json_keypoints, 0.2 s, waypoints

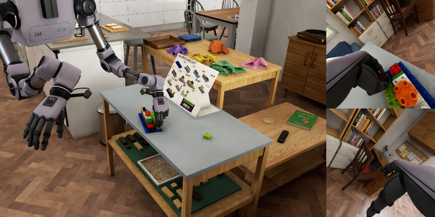R 663 -348 341, 5 -29 -96, 52 -81 27, 96, tips 15 -12 123, 26 105 124, 5 106 125, -16 106 122, -40 102 103. L 469 337 43, 0 0 -100, -85 53 0, 23, tips 16 -28 124, 22 -66 126, 5 -66 125, -12 -43 56, -28 -40 51. Base. Camera 1459 -687 869, -60 65 -46, 73 68 1
{"right": {"points": [656.0, -313.9, 455.9, 632.5, -301.1, 325.4, 692.6, -395.1, 356.8], "thumb": [15.0, -12.1, 123.1], "index": [25.9, 105.4, 124.4], "middle": [5.0, 106.3, 125.3], "ring": [-16.1, 106.2, 121.7], "little": [-39.7, 102.0, 103.2]}, "left": {"points": [469.0, 336.7, 163.1, 450.9, 348.4, 43.1, 487.6, 325.3, 43.2], "thumb": [15.8, -27.6, 123.9], "index": [22.2, -66.2, 125.6], "middle": [5.0, -65.9, 125.2], "ring": [-11.7, -42.6, 56.0], "little": [-27.8, -40.3, 50.9]}, "base": [0.0, 0.0, 0.000]}

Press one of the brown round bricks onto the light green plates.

{"right": {"points": [655.9, -313.5, 455.4, 632.4, -300.6, 324.8, 692.6, -394.7, 356.3], "thumb": [15.0, -12.0, 123.1]}, "left": {"points": [470.6, 340.9, 157.1, 458.6, 348.8, 37.1, 483.0, 333.3, 37.1], "thumb": [19.6, -57.1, 112.2], "index": [21.2, -50.0, 120.4], "middle": [5.0, -51.2, 118.9], "ring": [-11.5, -41.7, 56.5], "little": [-27.6, -40.4, 51.0]}, "base": [-0.2, 0.0, 0.000]}
